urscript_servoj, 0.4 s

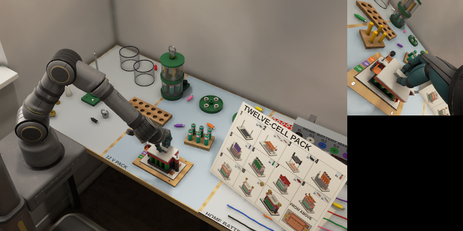R joints 46 26 -18 112 65 44 -113, 337 -324 915, -2 -2 -100, 100 1 -2, 11, tips 13 26 105, 18 50 105, 3 50 105. Torso joints 566. Base. Camera -459 -913 2029, 60 40 -69, 56 -83 0
servoj([0.8060, 0.4561, -0.3202, 1.9592, 1.1374, 0.7611, -1.9647])
rq_move(219)
set_thumb([0.013, 0.026, 0.105])
set_index([0.018, 0.050, 0.105])
set_middle([0.003, 0.050, 0.105])
set_torso([0.566])
set_base([0.000, 0.000, 0.0000])

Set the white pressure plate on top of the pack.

servoj([0.8062, 0.4577, -0.3199, 1.9595, 1.1383, 0.7596, -1.9663])
rq_move(174)
set_thumb([0.013, 0.019, 0.105])
set_index([0.018, 0.059, 0.105])
set_middle([0.003, 0.058, 0.105])
set_base([0.000, 0.000, -0.0001])
